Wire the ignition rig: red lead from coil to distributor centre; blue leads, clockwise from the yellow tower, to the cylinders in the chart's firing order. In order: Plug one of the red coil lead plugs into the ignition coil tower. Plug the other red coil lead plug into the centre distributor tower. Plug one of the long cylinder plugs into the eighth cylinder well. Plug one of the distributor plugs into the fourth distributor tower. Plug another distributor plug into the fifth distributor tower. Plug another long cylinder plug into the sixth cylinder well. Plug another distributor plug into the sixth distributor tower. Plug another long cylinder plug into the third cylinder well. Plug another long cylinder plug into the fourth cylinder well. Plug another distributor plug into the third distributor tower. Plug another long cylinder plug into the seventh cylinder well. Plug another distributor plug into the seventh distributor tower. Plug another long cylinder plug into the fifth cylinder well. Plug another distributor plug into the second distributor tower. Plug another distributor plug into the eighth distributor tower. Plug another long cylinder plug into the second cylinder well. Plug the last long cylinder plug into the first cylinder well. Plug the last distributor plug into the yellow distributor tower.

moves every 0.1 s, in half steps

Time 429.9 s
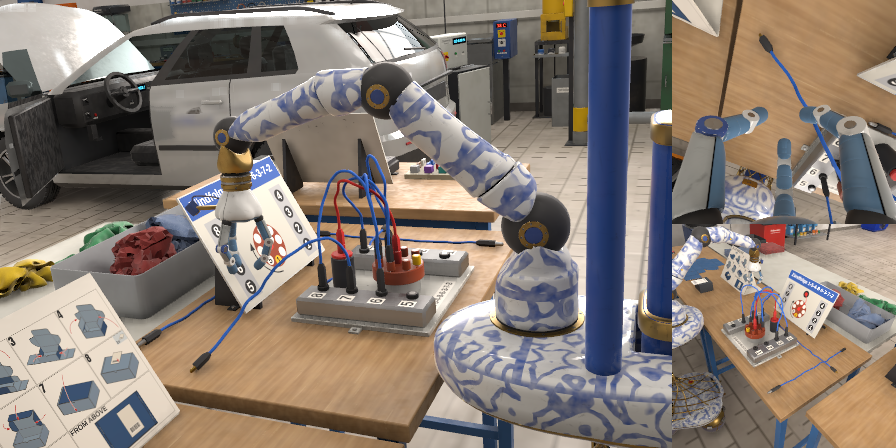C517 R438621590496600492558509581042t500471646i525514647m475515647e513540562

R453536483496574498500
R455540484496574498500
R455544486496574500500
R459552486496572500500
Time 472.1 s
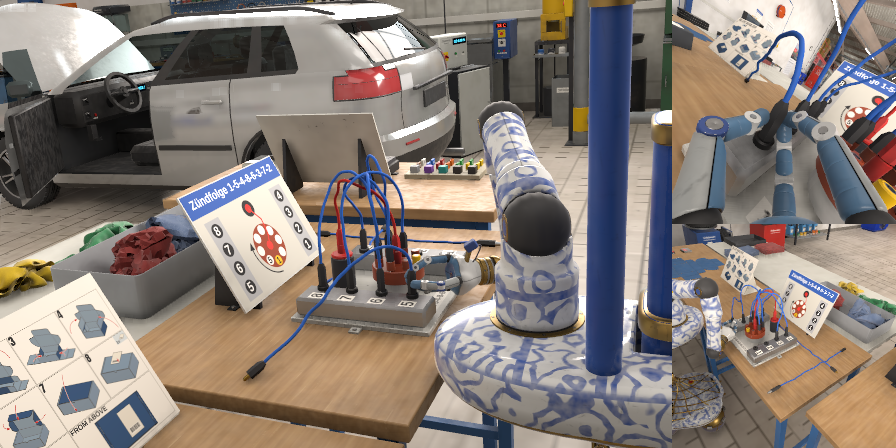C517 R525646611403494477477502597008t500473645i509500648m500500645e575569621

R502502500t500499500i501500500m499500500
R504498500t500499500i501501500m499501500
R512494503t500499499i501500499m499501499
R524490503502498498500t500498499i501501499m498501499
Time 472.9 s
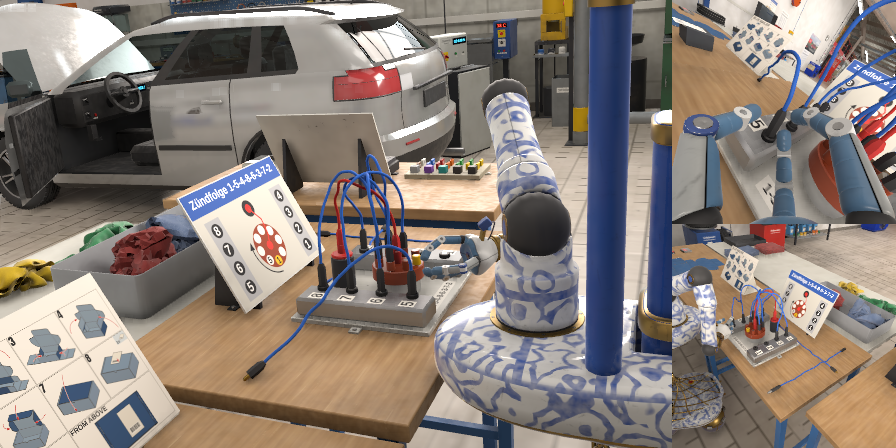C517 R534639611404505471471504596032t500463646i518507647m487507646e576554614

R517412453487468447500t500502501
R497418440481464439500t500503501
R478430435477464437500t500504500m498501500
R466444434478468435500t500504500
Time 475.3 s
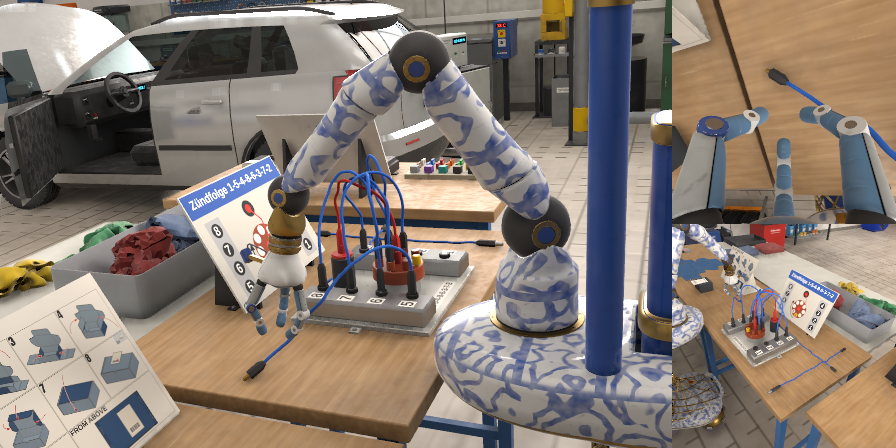C517 R455643561481598500592517535042t500471647i525514646m475514646e524528540

R443548517516548503500
R457558516514534505500
R475550513508520504500
R491536512
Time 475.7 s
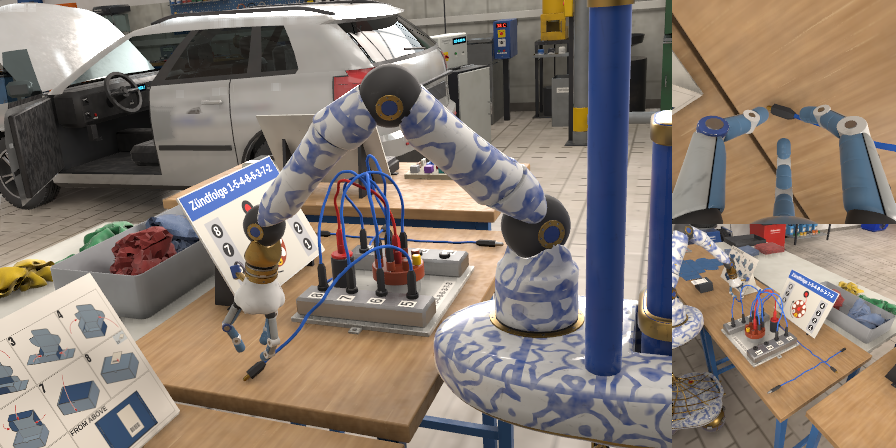C517 R445652563481597513598517512042t500471647i525514646m475514646e513538532

R500518508
hold
hold
hold
hold
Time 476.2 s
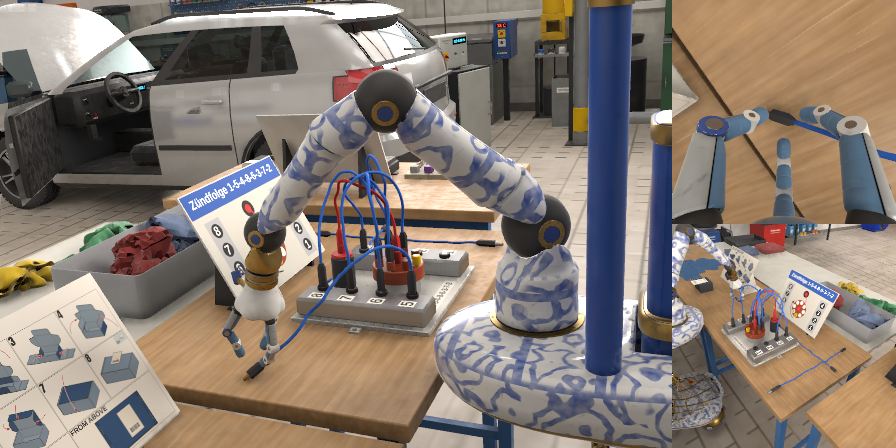C517 R444655564481597513598518510042t500471647i525514646m475514646e511539532

R502502502
hold
R500500502
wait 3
Rt500512501i493496502m494504500
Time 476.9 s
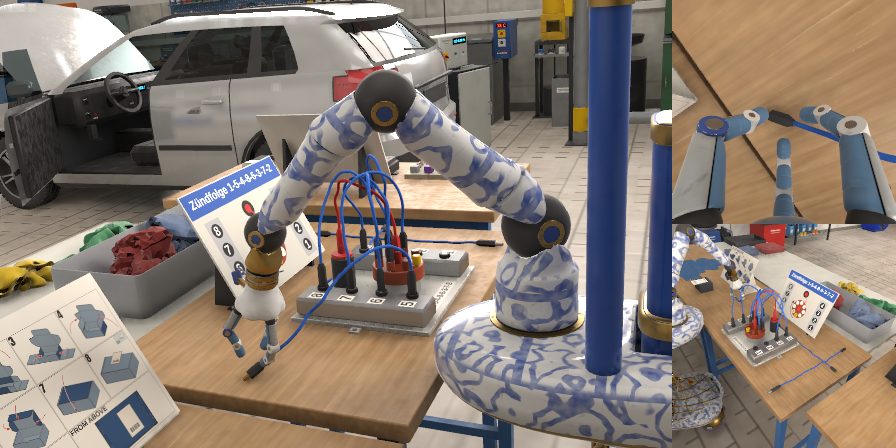C517 R444655565481597513598518510042t500471647i525514646m475514646e511539532

hold
Rt500513500i493496501
Rt500507499i490495498
Ri492496498
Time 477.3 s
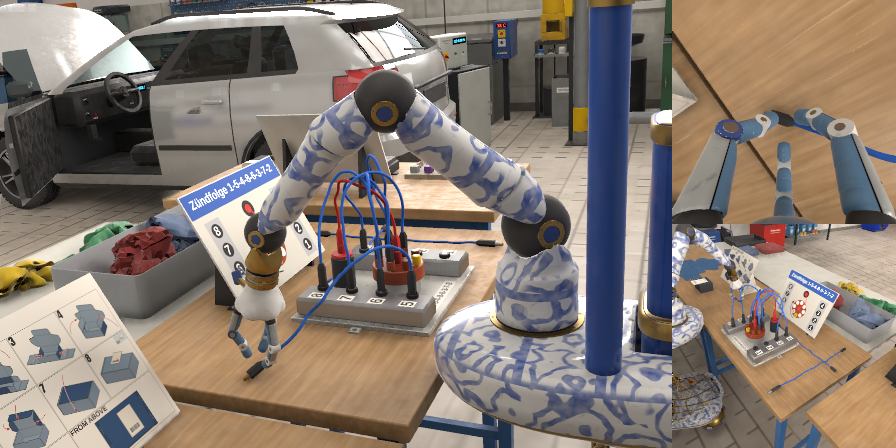C517 R444655565481597513598518510032t500485647i518510648m469518646e511539532

hold
hold
hold
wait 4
R500500498
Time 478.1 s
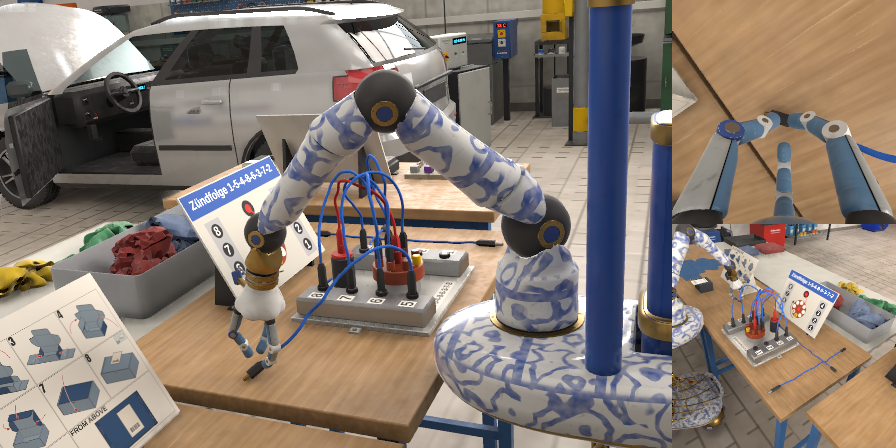C517 R444655565481597513598518510027t500486647i512507646m469518646e511539532

hold
hold
hold
R498504502502500500500
R496508504502498502500
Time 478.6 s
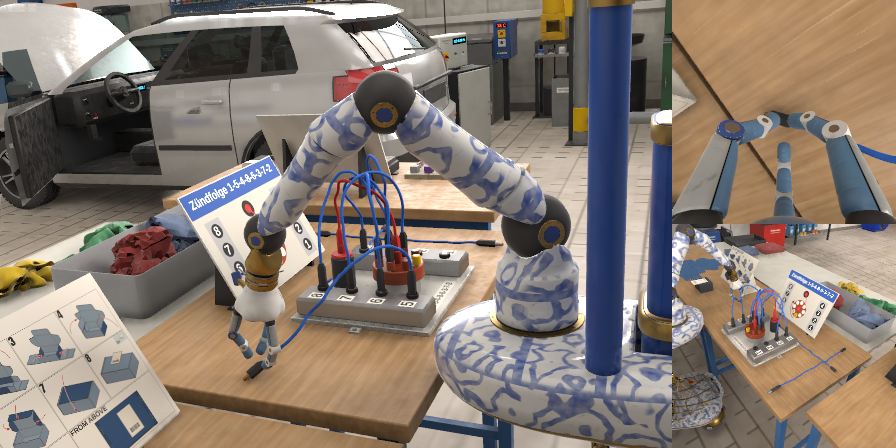C517 R444656564481597514598518510027t500486647i512507646m469518646e511540532

R494516504502498502500
R494522506502498502500
R494524504502498502500
R496522504
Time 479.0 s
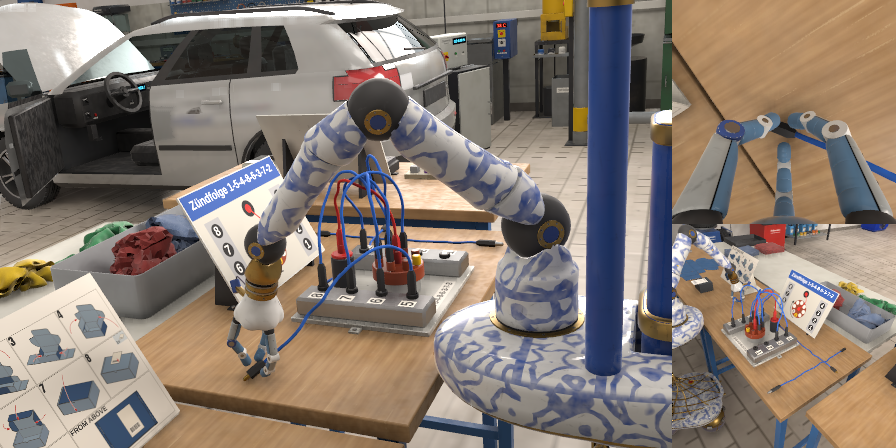C517 R443661565479597515597519512027t500486647i512507646m469518646e508542532

R498514502
R498508502
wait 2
R500500500
hold
Rt500503500i498499500m502499500
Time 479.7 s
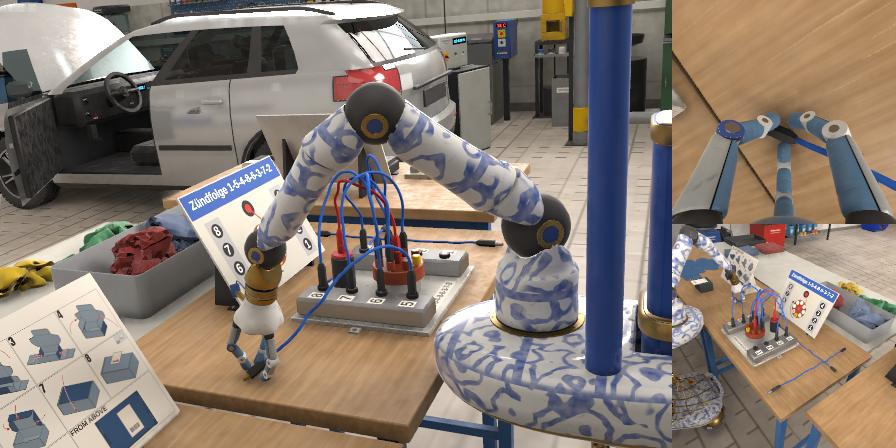C517 R442663566479597515597519512027t500486647i512507646m469518646e507544533

Rt500505500i496498500m504498500
Rt500505500
Rt500505500i496498500m504498500
Rt500505500i496497500m504498500
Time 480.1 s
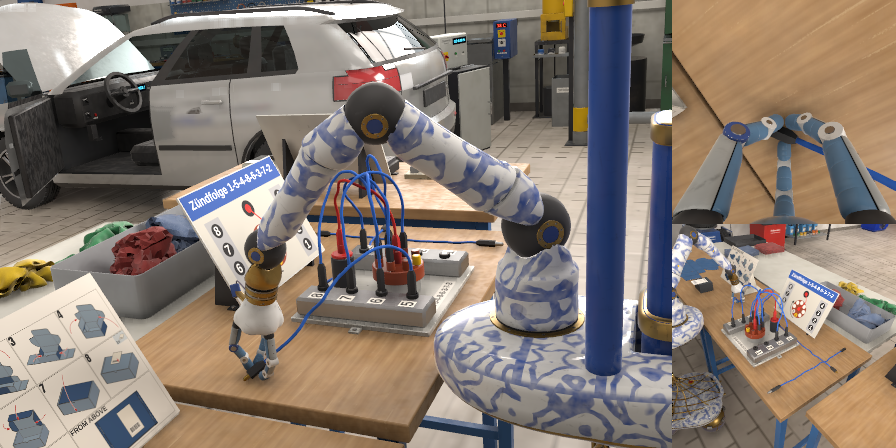C517 R442663566479597515597519512019t500491647i509505646m472516646e507544533

Rt500505500i496497500m504498500
Ri496497500m504498500
Rm504497500
Rm504497500
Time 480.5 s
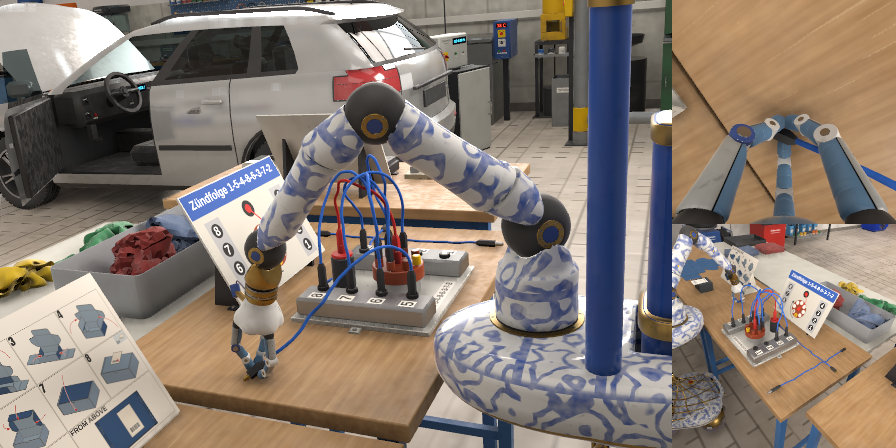C517 R442663566479597515597519512012t500493648i507505648m476514647e507544533

Rt500508496i492495495m505497498
Rt500516490i481489486m516491492
Rt500524484i472483476m526485484
Rt500525483i471482474m527484483
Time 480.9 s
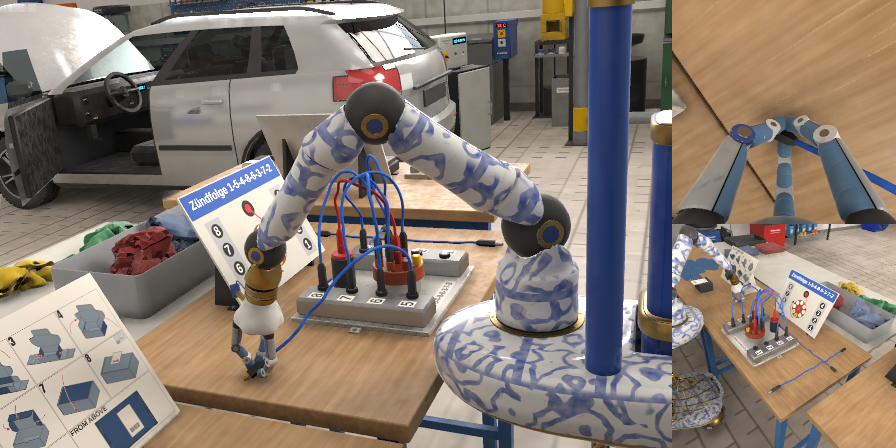C517 R442663566479597515597519512008t500496647i504505647m479513646e507544533

Rm526484484
Ri473481475
hold
hold
R500490500
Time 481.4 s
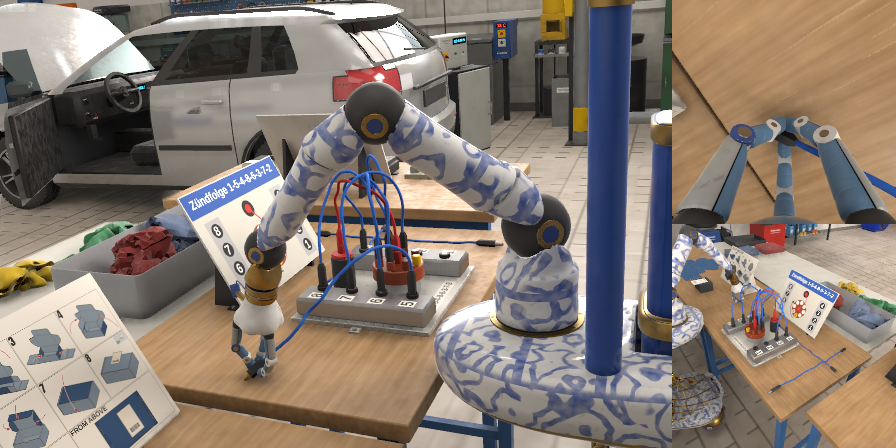C517 R442662566479597515597519512007t500496646i504505647m479513645e507544533

R502478500
R510462499494498496500
R522446495488496491500
R542434492481492485500
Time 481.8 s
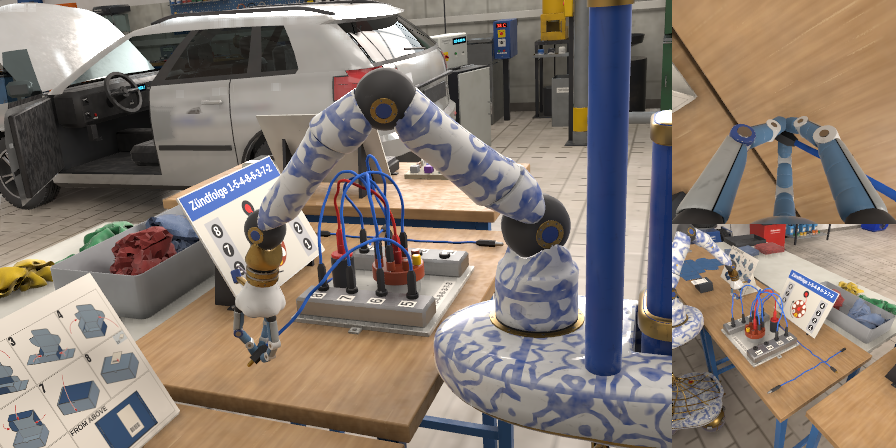C517 R445655565482598511598517513007t500496646i504505647m479513645e511539534

R561428487471488478500m525484485
R573420482463482476500
R581414478457478478500
R583410482459472484500
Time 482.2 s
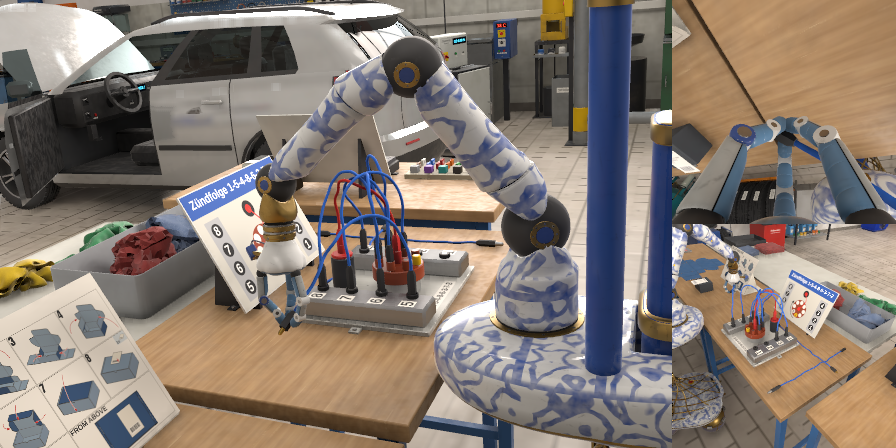C517 R463636560498598482597506524007t500496646i504505647m479513645e523529544

R583408488460470492500
R584410495462468498500
R588412501464464504500
R592416507467460510500
